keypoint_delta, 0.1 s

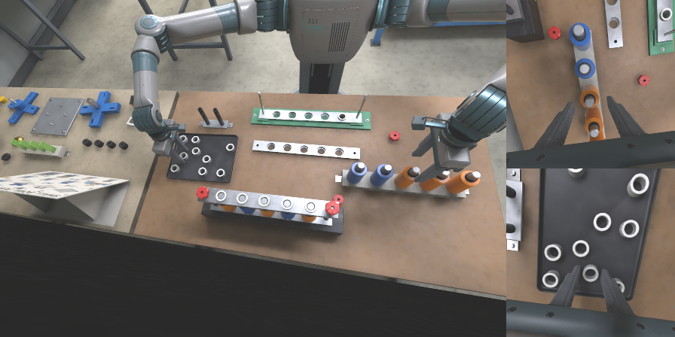R -424 820 427, 0 100 0, -16 0 -99, 43. L 365 685 267, 0 100 0, 16 0 99, 68. Base. Camera 844, -15 91 39, 99 16 0

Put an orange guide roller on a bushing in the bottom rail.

R500499501495501460507501539 B500500500
